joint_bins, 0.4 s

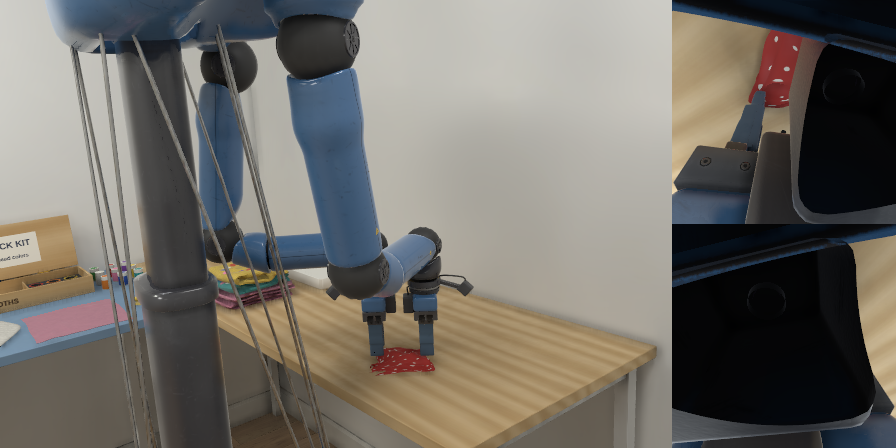R joints -37 7 83 0 -90 -110, 397 26 825, 0 0 -100, 54 84 0, 42. L joints -29 -15 106 0 -90 -3, 310 89 824, 1 0 -100, -53 -85 -1, 42. Torso joints 777. Base. Camera -304 -1041 1368, 42 88 -20, 89 -44 -7

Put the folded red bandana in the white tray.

128 128 123 128 133 128 113 127 128 123 128 133 129 115 128 128 128 128
